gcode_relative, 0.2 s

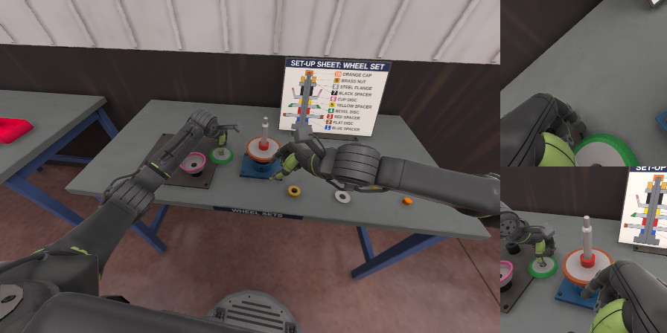R 441 7 964, -3 62 -79, 100 4 0, 29, tips 15 17 124, 15 77 126, 6 44 74, -10 40 66, -21 39 59. L 651 220 823, -1 0 -100, -100 -5 1, 29, tips 15 -16 124, 15 -77 125, 6 -43 74, -10 -40 66, -21 -39 59. Base. Camera 101 13 1343, 66 11 -74, 17 -99 0

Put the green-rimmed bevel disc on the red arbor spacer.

T2 G91 G1 X0.1 Y0.4 Z-3.0 A0.1 B2.4 C0.0 S29.5
